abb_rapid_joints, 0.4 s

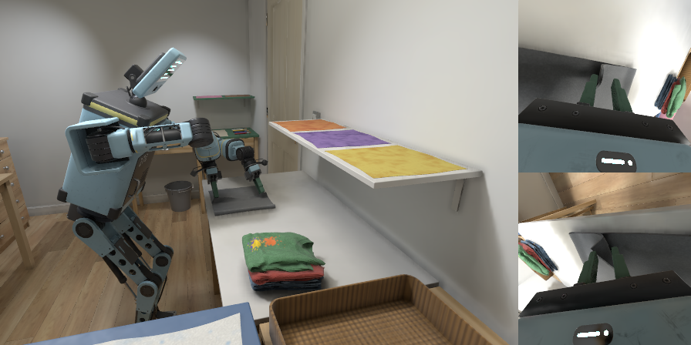R joints 121 -14 -121 89 -89 92 -92, 403 8 45, 21 -54 -82, -17 80 -57, 26. L joints 87 28 -74 84 67 -51 69, 619 54 44, 37 -50 -79, 16 -80 58, 26. Torso joints 424. Base. Camera 572 -1277 598, 3 95 -33, 100 -3 -1
T_ROB_R: MoveAbsJ [120.9,-14.4,-120.9,89.2,-89.4,92.5,-92.2], vmax, fine, tool0;
T_ROB_R: g_MoveTo 25.9;
T_ROB_L: MoveAbsJ [87.5,28.4,-74.4,84.3,66.6,-51.1,69.0], vmax, fine, tool0;
T_ROB_L: g_MoveTo 26.3;
Set_torso [423.7];
Set_base [0.0,0.0,0.0];

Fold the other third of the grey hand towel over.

T_ROB_R: MoveAbsJ [120.4,-14.6,-116.1,88.1,-89.8,92.8,-91.8], vmax, fine, tool0;
T_ROB_L: MoveAbsJ [90.1,31.4,-74.9,87.5,67.3,-57.0,69.4], vmax, fine, tool0;
Set_base [0.0,-0.1,0.0];
